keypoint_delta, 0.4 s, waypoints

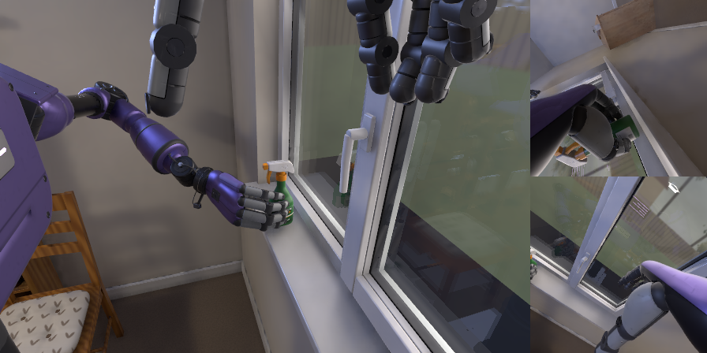R 19 49 261, 0 100 0, 96 0 27, 168, tips 26 -19 216, 37 182 218, 7 183 219, -22 184 213, -49 181 180. L 33 568 812, 95 25 18, -19 0 98, 45, tips 27 -44 217, 37 -116 219, 7 -115 219, -22 -112 213, -48 -115 191. Camera 636, -1 48 88, 100 1 0

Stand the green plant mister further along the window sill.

R500501500 L502519515501499489497499518t497475493i499514497m500505499r500504499l500499500
